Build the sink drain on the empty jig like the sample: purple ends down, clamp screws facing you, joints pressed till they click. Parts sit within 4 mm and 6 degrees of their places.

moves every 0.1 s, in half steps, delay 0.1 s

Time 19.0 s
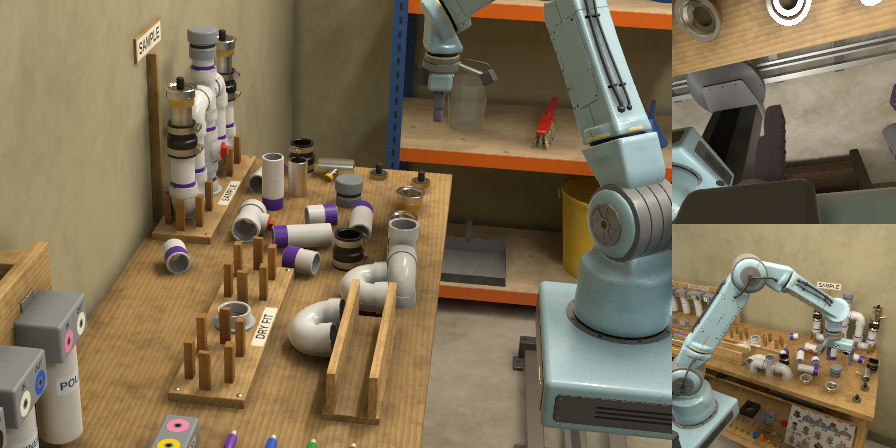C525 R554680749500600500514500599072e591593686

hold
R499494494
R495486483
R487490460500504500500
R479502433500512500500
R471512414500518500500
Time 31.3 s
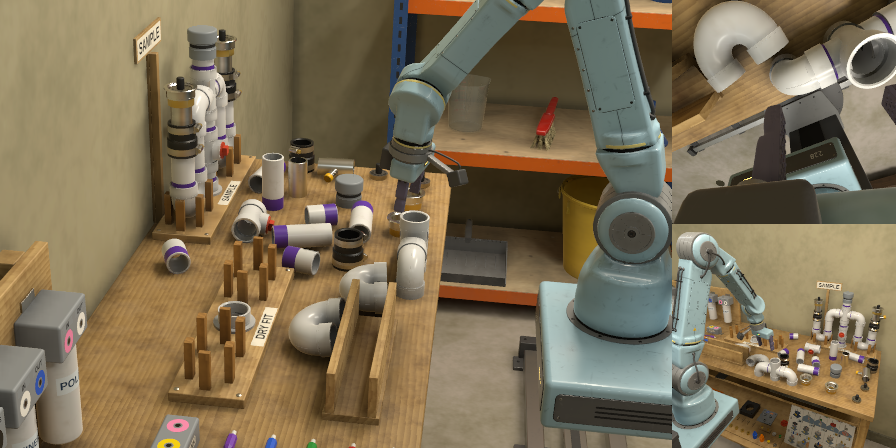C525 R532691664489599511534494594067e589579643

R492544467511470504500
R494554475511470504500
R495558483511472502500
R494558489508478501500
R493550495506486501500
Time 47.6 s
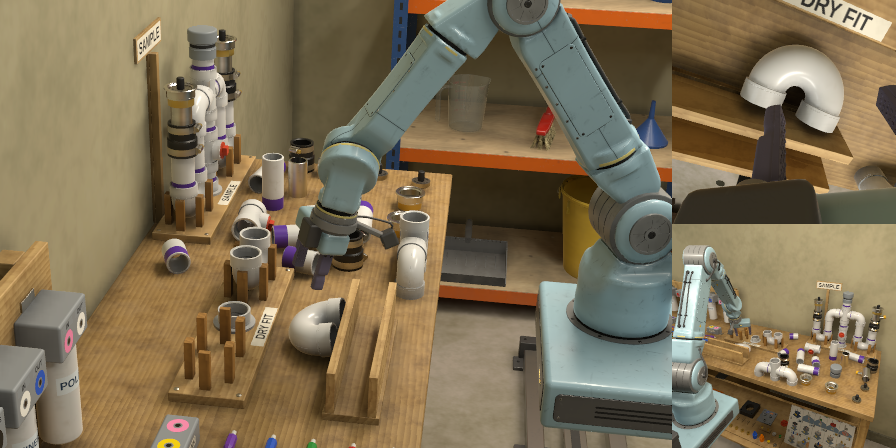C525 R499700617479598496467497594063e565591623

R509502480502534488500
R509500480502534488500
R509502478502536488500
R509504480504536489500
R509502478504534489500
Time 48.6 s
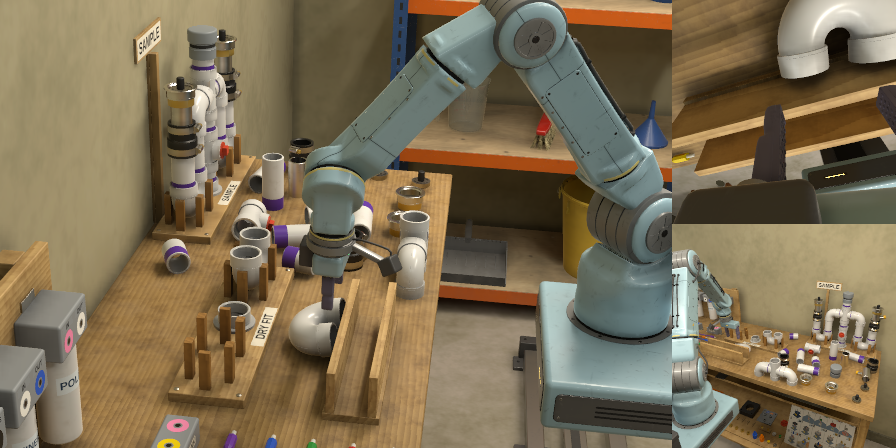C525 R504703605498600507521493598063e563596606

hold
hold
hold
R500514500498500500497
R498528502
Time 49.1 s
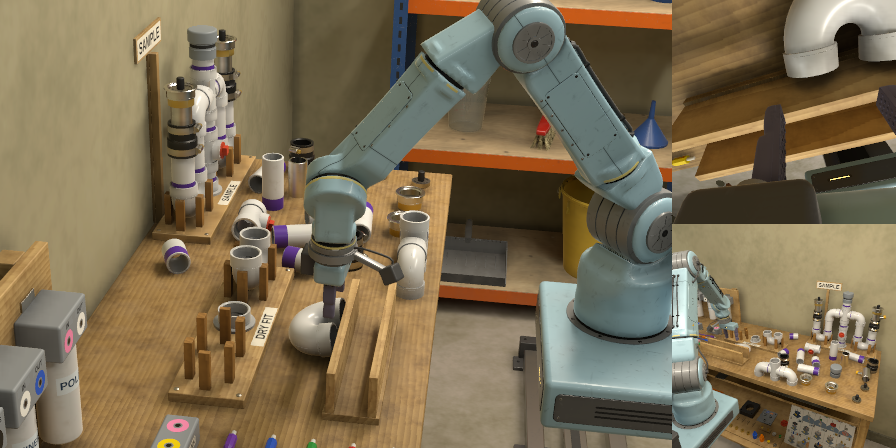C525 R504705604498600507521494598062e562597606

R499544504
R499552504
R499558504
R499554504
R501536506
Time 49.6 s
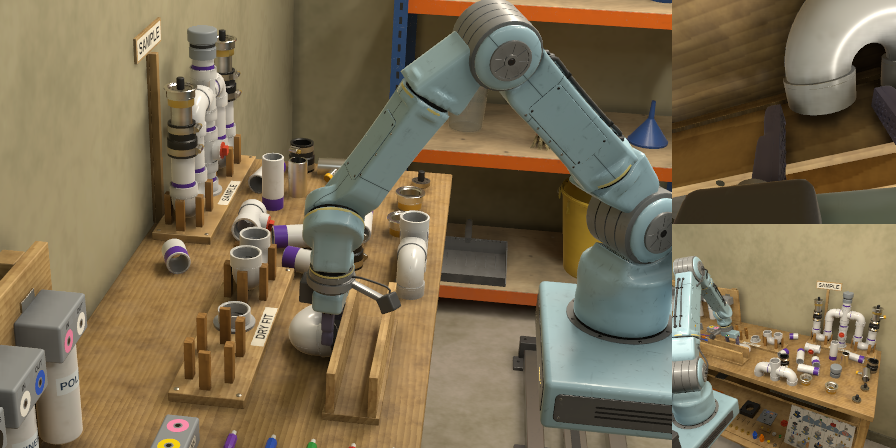C525 R504719605498600507521494598060e554604604

R501518508
hold
R500502500
hold
hold
R500500500500500500475
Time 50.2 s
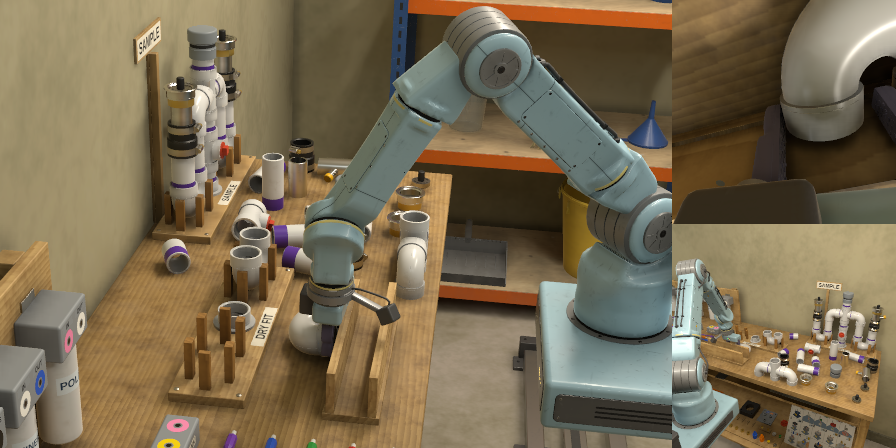C525 R504721606498600507521494598060e553605604

hold
hold
hold
hold
hold
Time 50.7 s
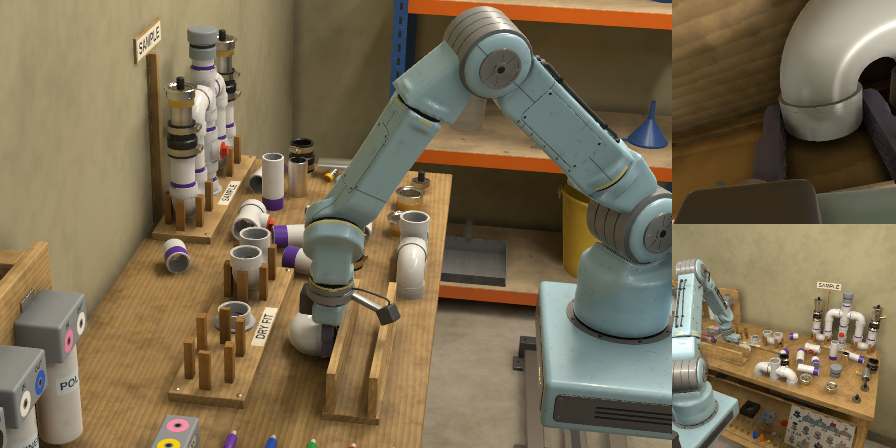C525 R504721606498600507521494598050e553605604

R500480500e513490494
R500444500
R500414500500498500500
R498404500496496503500
R498414498491490508500
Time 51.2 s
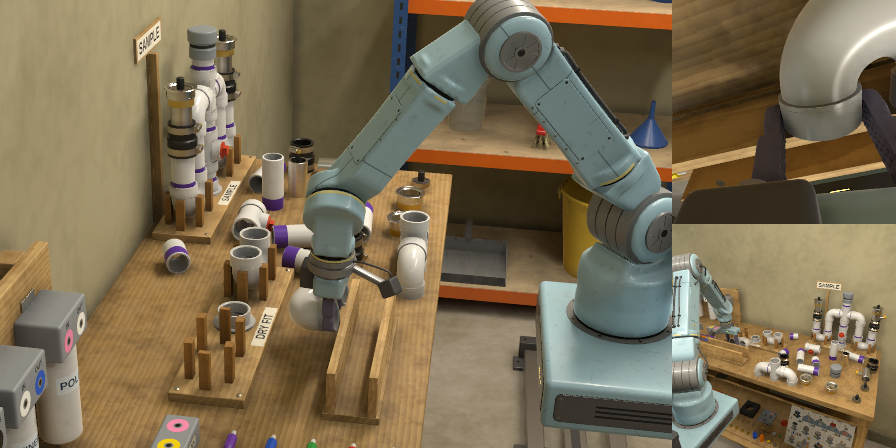C525 R504705606497600505519495598050e562596607

R497430496484482513500
R497448496479476518500
R495454497479474520500
R493456497483474521500
R493460495485472521500
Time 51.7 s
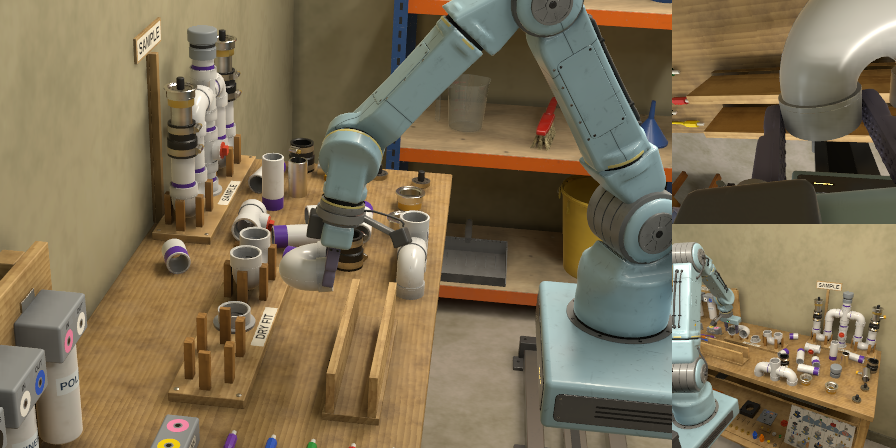C525 R503690605482597486497514599050e572587621

R491460497488472522500
R490462500490472524500
R488464500494472525500
R486468500496472525500
R484468501500472526500
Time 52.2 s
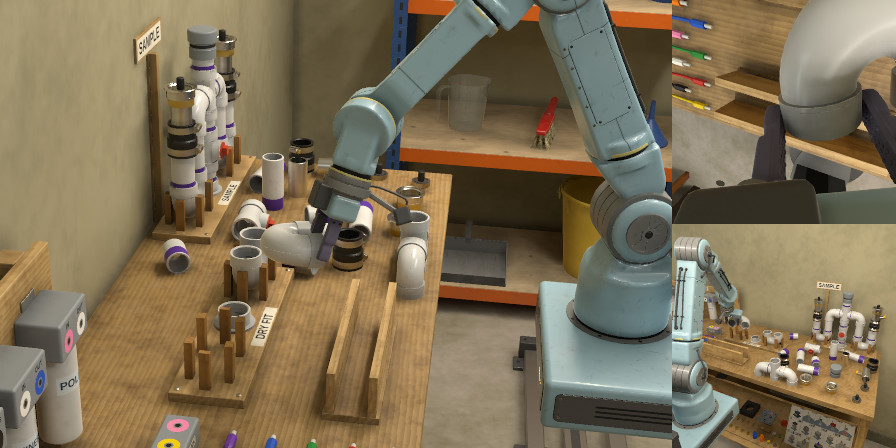C525 R500680604467590471466517593050e578583632

R482472503502472526500
R482476501504474526500
R478478504507474527500
R478480504511474527500
R477484506512476526500
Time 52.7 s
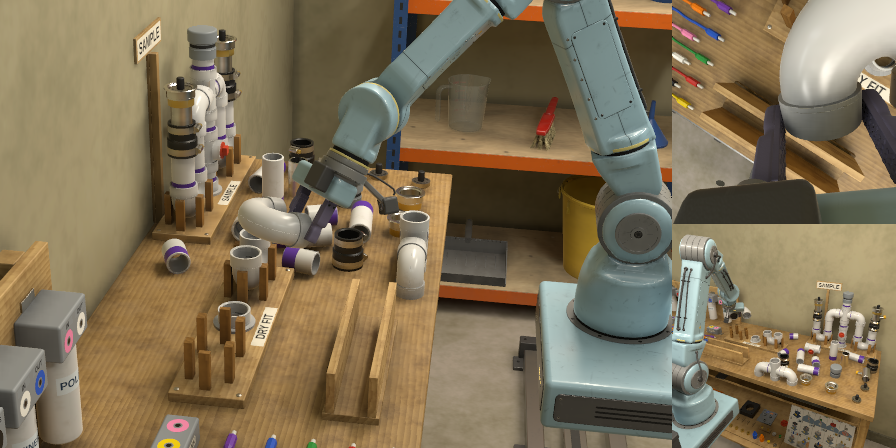C525 R494674605454582466441500581050e580582639

R476488504512476526500
R476492504514478526500
R477492506517478528500
R478494504518478525500
R479494506520480525500
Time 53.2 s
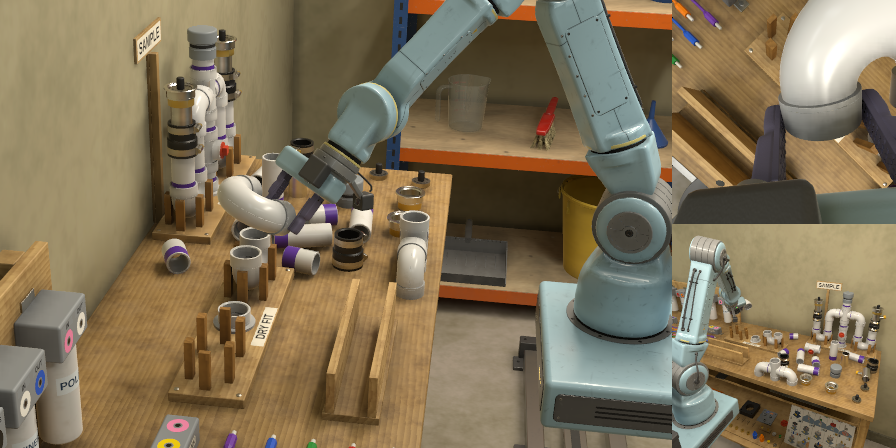C525 R488671607442574467428473564050e578584646

R478496504522480525500
R479496506522480525500
R479498506524482522500
R481498505524484522500
R482498503526482522500
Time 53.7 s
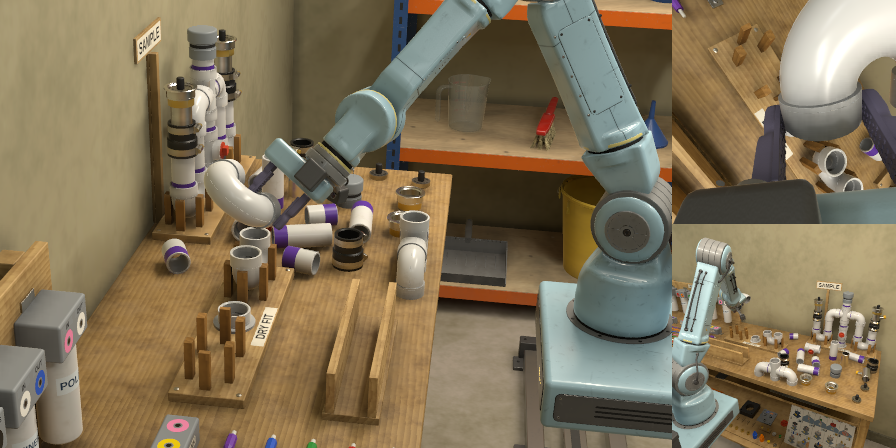C525 R482671608432568471427445541050e575585648

R485500505521486517500
R492500501510494509500
hold
hold
hold
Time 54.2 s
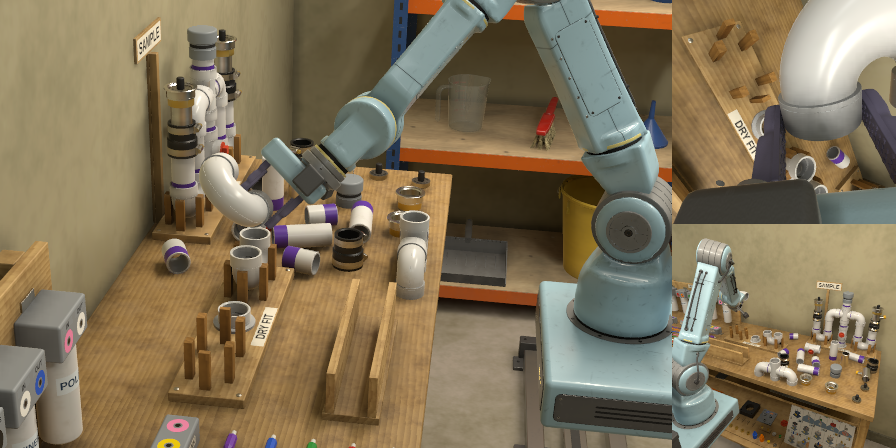C525 R480671609429565473430436531050e574586647

R492500501512494508500
R485500505525486518500
R482500503530484521500e492504487
R485500505530486519500e491504485
R485502505529486517500
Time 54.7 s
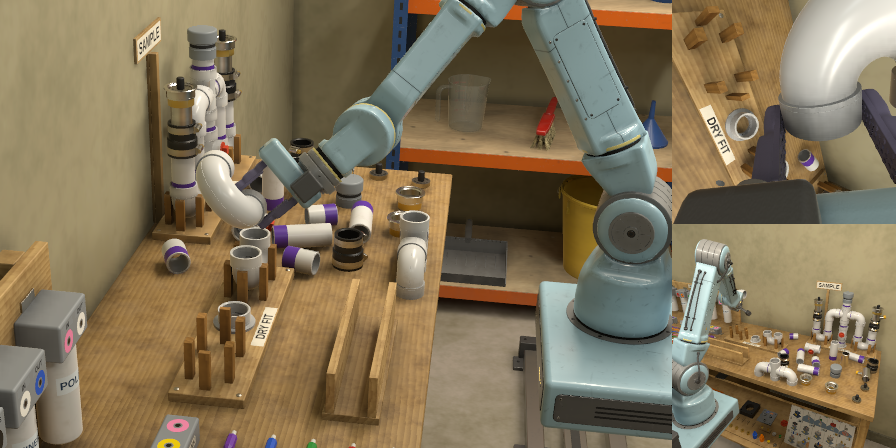C525 R477671610423560478437423509050e572586644

R484502503531486517500
R485502505531488517500
R485502505531488517500
R485504505533488515500
R487506504535488514500
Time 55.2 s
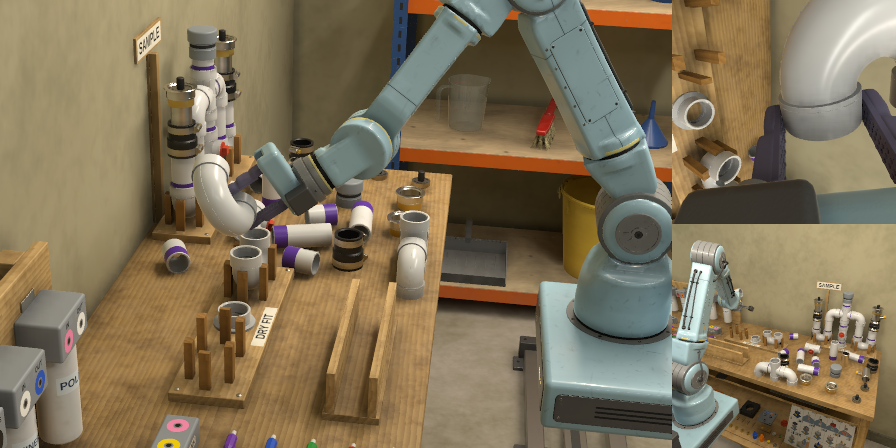C525 R472672611417554486450417477050e570587637

R487506504533490515500
R487506506533490515500
R488508504535490512500
R490508502535490512500
R490508502534492511500
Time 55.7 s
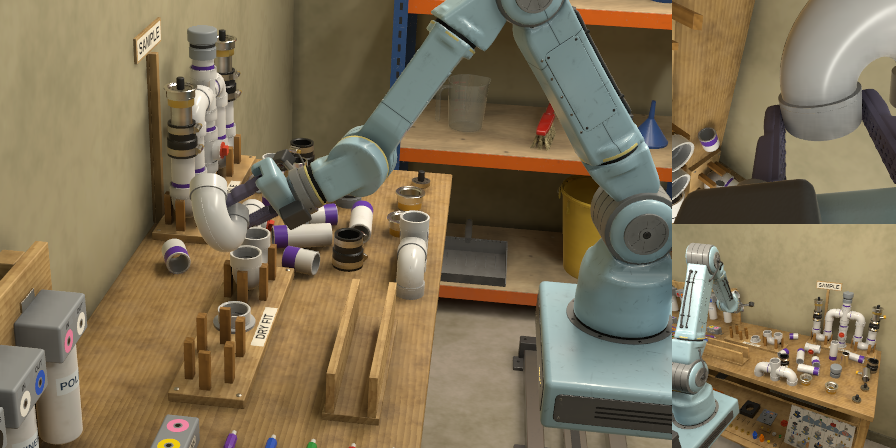C525 R469673612412546493464424446050e566589629

R490510504534492511500
R490510504536492510500e484512478
R493510505536492510500e485512480
R494510503536494510500e486512476
R494512501536494508500e487514472
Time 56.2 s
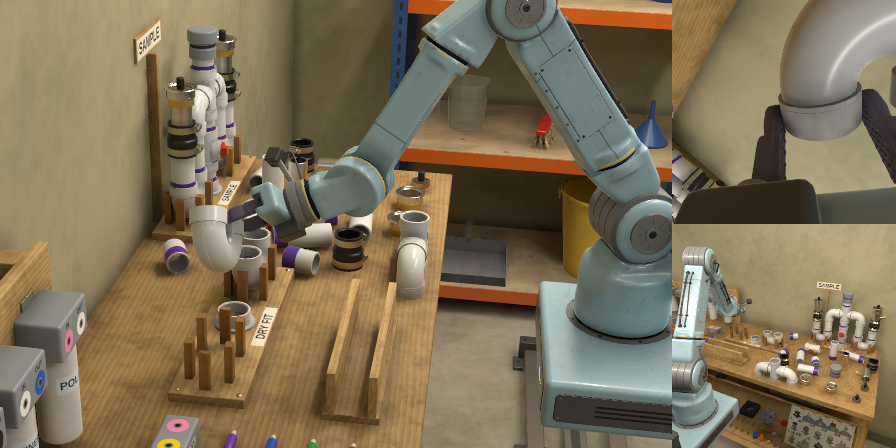C525 R467676613408539502475445420050e562592622

R492512503536494506500
R494510503536494506500
R494510503538494508500
R494512503537496506500
R496514503537496506500e490520455
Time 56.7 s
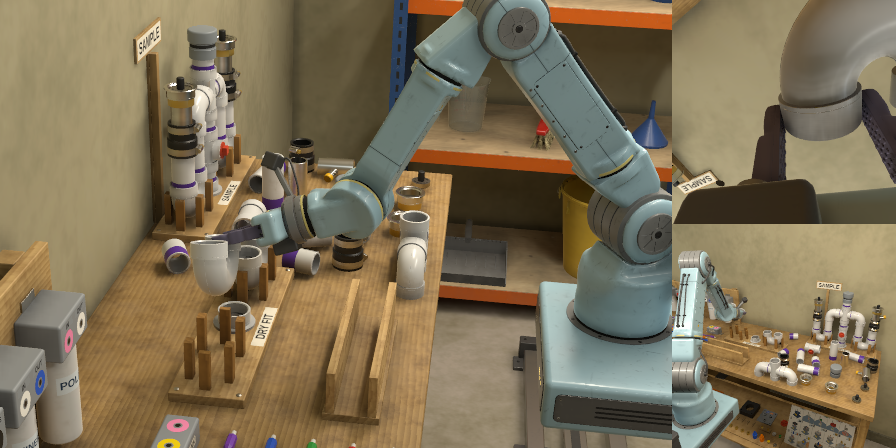C525 R465680614406532509482475405050e559597614

R498514500536496506500e494522440
R496516501529498503500e494524440
R496518501523498502500e493526444
R498524502512498502500e490528455
R498528500504500501500e488528465
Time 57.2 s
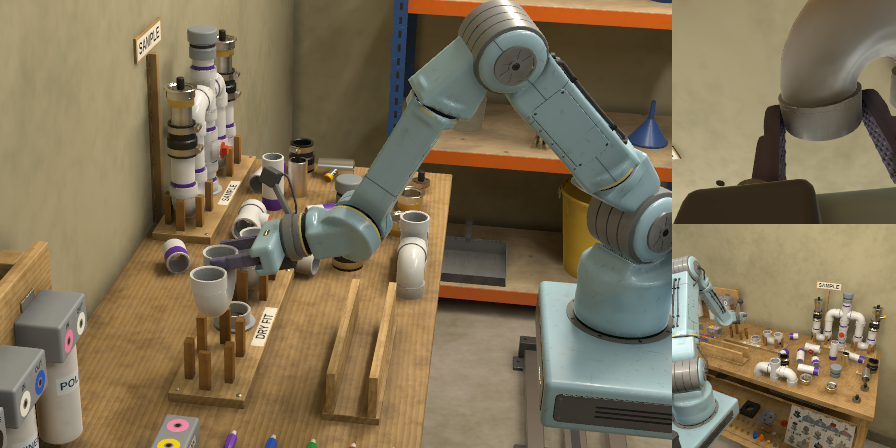C525 R464684614404526514486499401050e557604599

R498520500e492518479
R500506500
hold
hold
R500504500
R500512500
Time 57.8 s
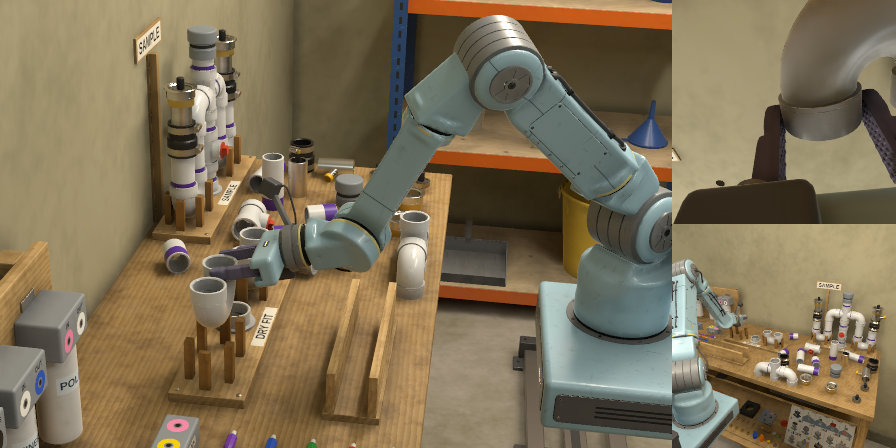C525 R464687614404526514485500401050e556606596

R500524500
R500532500
R500540500
R500544500
R502542500
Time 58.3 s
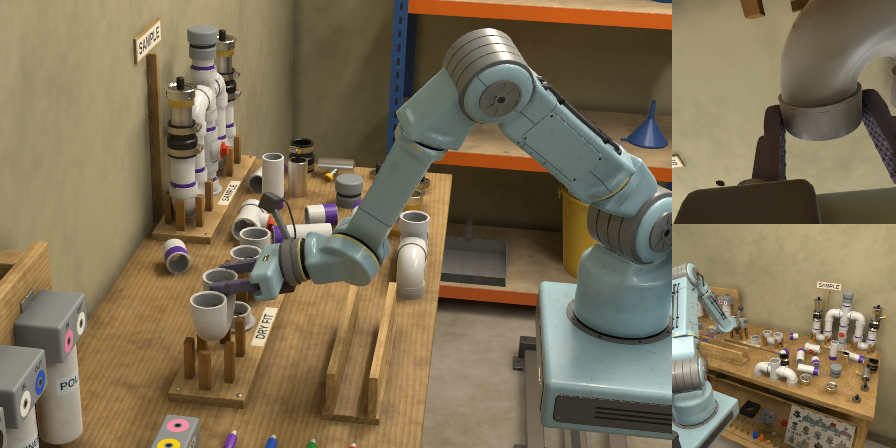C525 R464695614404526514485500401050e551613594

R502538500
R500530500
R500524500
R500514500
R500508500
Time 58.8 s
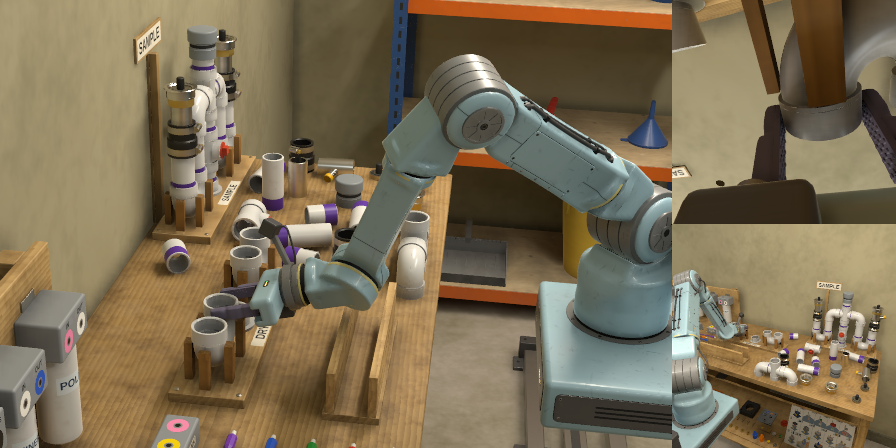C525 R464704614404526514485500401050e547619592

hold
hold
R500500500
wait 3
R500500500500500500510
R500500500500500500507
hold
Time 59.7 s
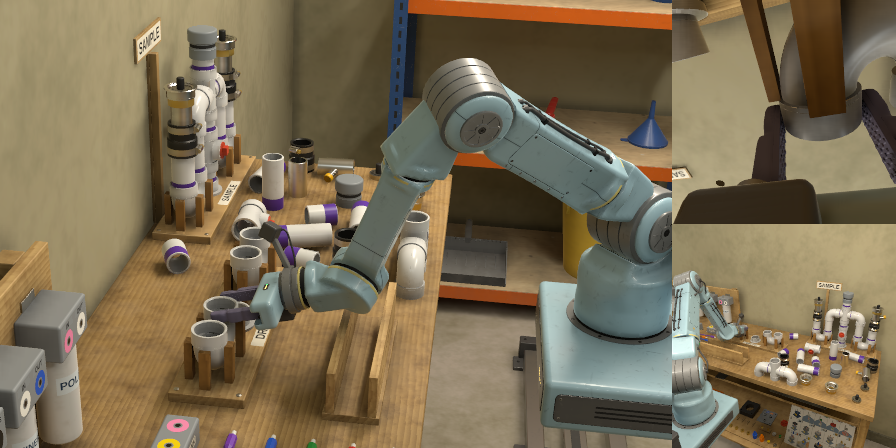C525 R464704614404526514485500401055e546619592

hold
hold
R500498502
R501486504
R500462502496500499500
R501446504489502496500
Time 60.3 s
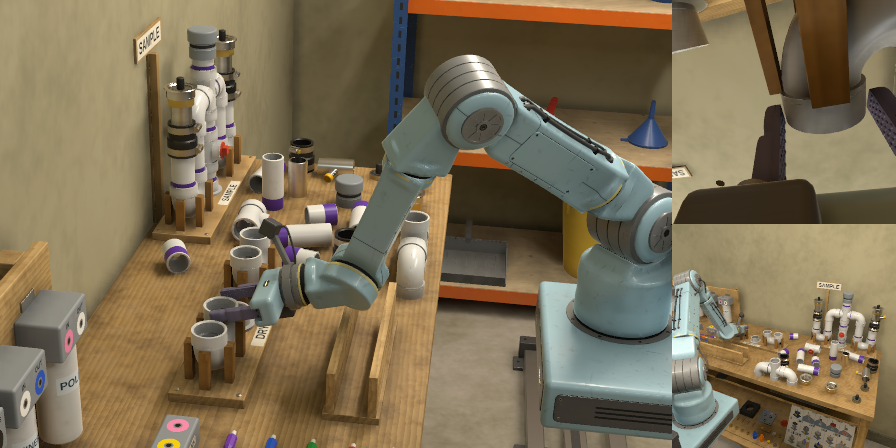C525 R464700615404526514485498401057e548616593

R503450518478506491500
R505464532467508487500
R507478539465508486500
R507484543465510486500
R508490545467510485500
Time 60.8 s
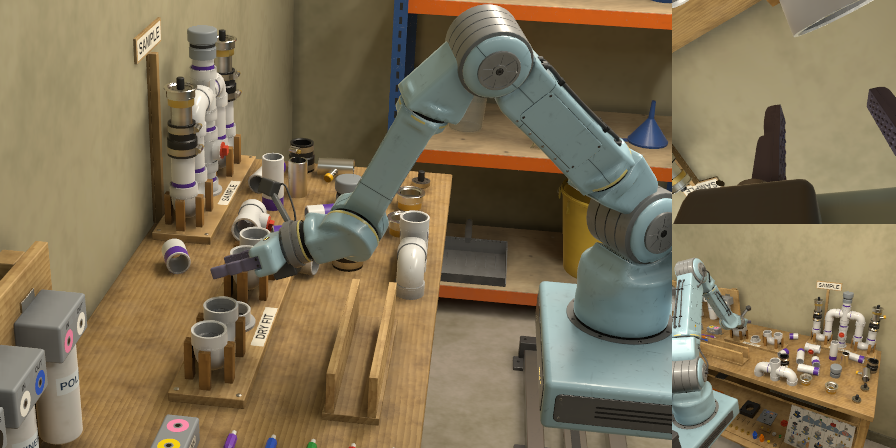C525 R465691623409540512476473407057e554602608

R510492547467510485500
R510494545469512483500
R510496545469514483500
R508498545469514483500
R508498545471516483500
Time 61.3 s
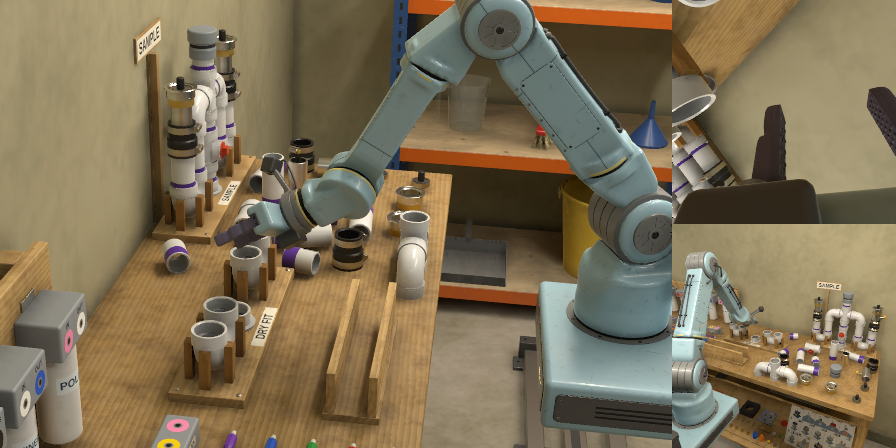C525 R468690636417556507460452422057e557596625

R509500543471516483500
R509500543470518481500
R510500547472518480500
R511500543474518480500
R509500543474520480500
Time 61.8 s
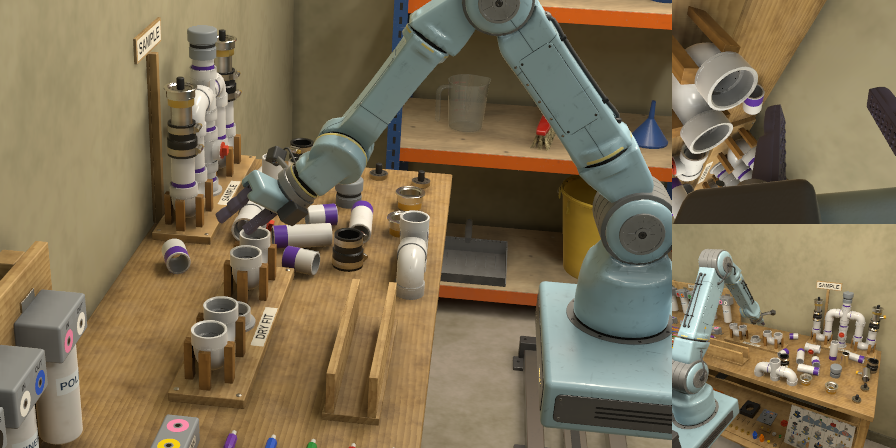C525 R471690648430571504439443445057e561593642

R509502543476522480500
R510502545478524479500
R509502543478524479500
R511502543480524479500
R511502543482526479500e498504512
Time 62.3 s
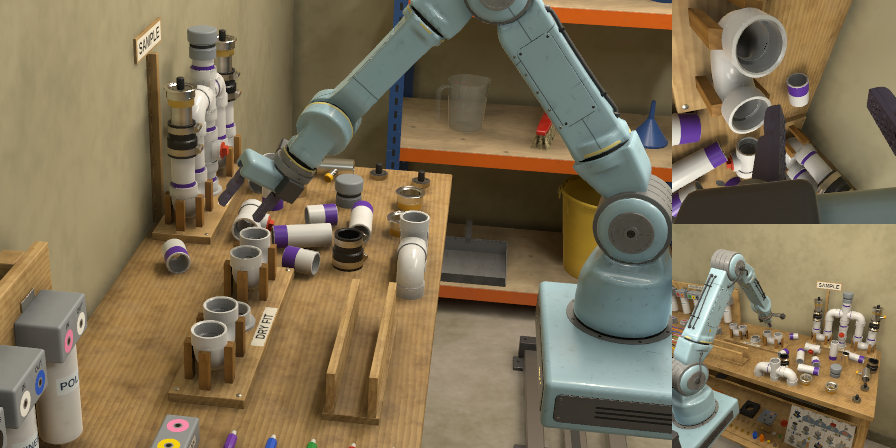C525 R474691660446584501419448473057e562594654

R511502541484526478500e492506503
R508502535487522482500
R506502521492512491500
R501500504
hold
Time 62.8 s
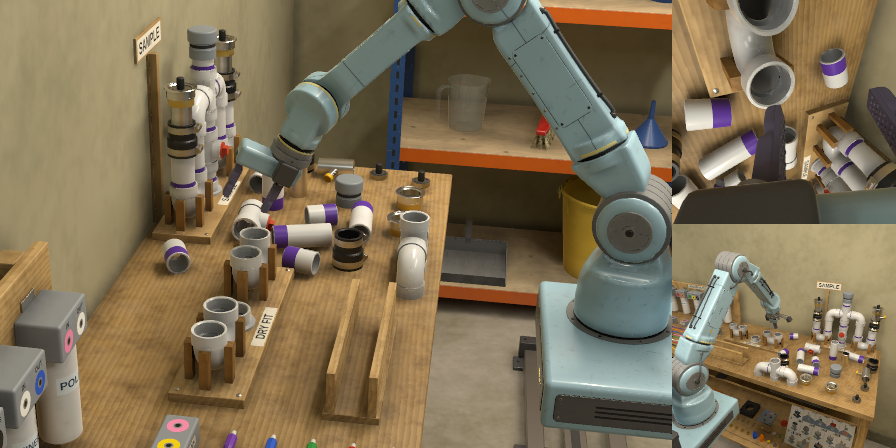C525 R475691667456590500410456491057e561595655

hold
R505500519496512490500
R511502539491524481500
R510504545490530477500
R509504543490530477500
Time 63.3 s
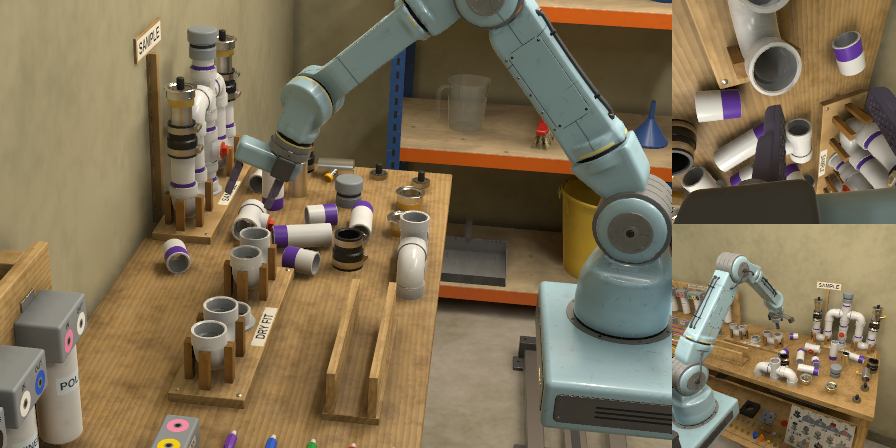C525 R477691673467594501406467507057e559597655

R511504541492530479500
R512502545494530479500
R512504545496532478500
R512506545498532478500
R511506543500532478500
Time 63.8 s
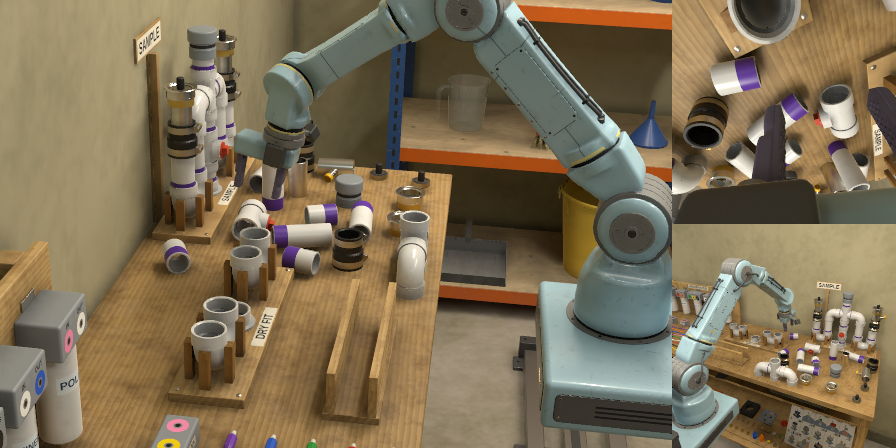C525 R480692685487599502408487536057e552603656

R511506543501532480500
R512508545503532479500
R512508545505530479500
R509510543507530481500
R511510543507532481500
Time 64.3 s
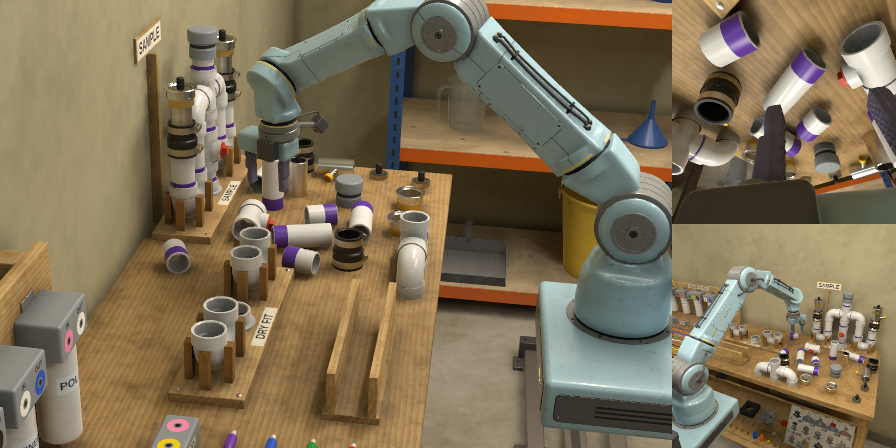C525 R483694697508599506422502562057e544611658

R511512543507532481500
R511516543509532480500
R511518543511532482500
R511520541513530482500
R511524541513530482500
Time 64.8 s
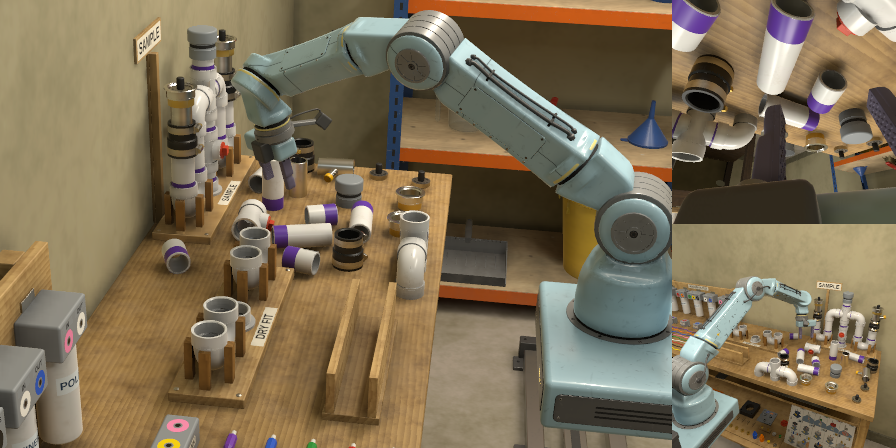C525 R486698708528596509445508583057e536624661

R511530539513530482500
R512532536515530483500
R514532536515530483500
R515532532514526486500
R515534528512518490500
